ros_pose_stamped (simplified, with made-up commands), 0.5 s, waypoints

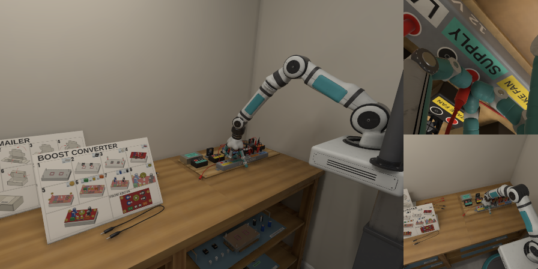R 684 87 53, 22 -7 -97, 17 98 -4, 6, tips 0 -12 132, 103 -33 138, 5 6 131, -7 11 133, -103 -33 138. Base. Camera -203 1024 570, 76 -59 -28, -60 -80 4
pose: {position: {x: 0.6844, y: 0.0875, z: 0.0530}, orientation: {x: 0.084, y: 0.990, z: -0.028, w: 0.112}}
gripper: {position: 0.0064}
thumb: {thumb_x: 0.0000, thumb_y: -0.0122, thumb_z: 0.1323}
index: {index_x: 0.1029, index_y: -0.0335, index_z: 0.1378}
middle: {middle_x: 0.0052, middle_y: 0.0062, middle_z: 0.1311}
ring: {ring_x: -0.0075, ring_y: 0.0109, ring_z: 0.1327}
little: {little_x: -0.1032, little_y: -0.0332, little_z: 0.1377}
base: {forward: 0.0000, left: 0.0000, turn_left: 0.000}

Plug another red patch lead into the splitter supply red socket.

pose: {position: {x: 0.6842, y: 0.0879, z: 0.0464}, orientation: {x: 0.084, y: 0.990, z: -0.028, w: 0.111}}
gripper: {position: 0.0000}
thumb: {thumb_x: 0.0000, thumb_y: -0.0042, thumb_z: 0.1263}
index: {index_x: 0.0955, index_y: -0.0315, index_z: 0.1423}
middle: {middle_x: 0.0018, middle_y: 0.0030, middle_z: 0.1276}
ring: {ring_x: -0.0025, ring_y: 0.0039, ring_z: 0.1267}
little: {little_x: -0.0944, little_y: -0.0309, little_z: 0.1425}
base: {forward: 0.0001, left: -0.0002, turn_left: 0.000}
